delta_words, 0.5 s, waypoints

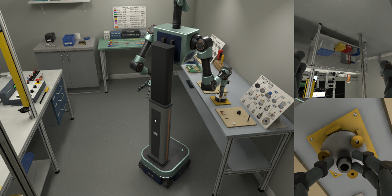R 688 1022 1681, 0 100 1, 31 -1 95, 30, tips 0 -24 146, 12 23 147, -12 23 147. L -51 1083 1784, -59 65 -48, 63 0 -78, 126, tips 0 75 145, 12 -74 147, -12 -74 147. Base. Camera 1964, 0 54 84, 100 1 0

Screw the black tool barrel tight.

R right 2 up 1 away 1 tipnear 1 ccw 67 open 1t500500500i500500500m500500500 L away 1 B500500500
